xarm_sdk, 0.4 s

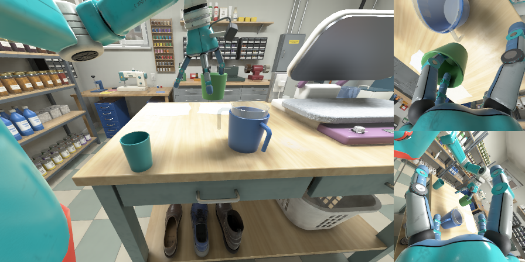R 395 -53 1239, -35 93 -7, 93 36 10, 126, tips 0 -73 123, 72 0 123, 0 72 123, -72 0 123. L 467 311 1111, 31 -2 -95, -72 -66 -22, 115, tips 0 93 111, 34 0 130, 0 -36 130, -93 0 112. Camera 144 61 1159, 66 59 -46, 67 -74 0
right.set_servo_cartesian([394.8, -53.2, 1239.2, 124.3, -82.9, 166.6])
right.set_gripper_position(850)
right.move_thumb(0.0, -72.5, 123.2)
right.move_index(72.4, 0.0, 123.3)
right.move_middle(0.0, 72.4, 123.3)
right.move_ring(-72.4, 0.0, 123.3)
left.set_servo_cartesian([467.0, 311.0, 1111.0, -167.0, -12.6, -50.3])
left.set_gripper_position(774)
left.move_thumb(0.0, 92.7, 111.1)
left.move_index(33.7, 0.0, 129.9)
left.move_middle(0.0, -35.5, 130.3)
left.move_ring(-92.7, 0.0, 111.5)

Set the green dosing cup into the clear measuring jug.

right.set_servo_cartesian([394.4, -53.2, 1239.3, 124.0, -82.9, 166.9])
left.set_servo_cartesian([501.8, 234.6, 1113.5, -166.7, -13.1, -53.9])
left.set_gripper_position(850)
left.move_thumb(0.0, 92.6, 111.1)
left.move_index(51.8, 0.0, 129.4)
left.move_middle(0.0, -54.0, 129.1)
left.move_ring(-92.6, 0.0, 111.6)
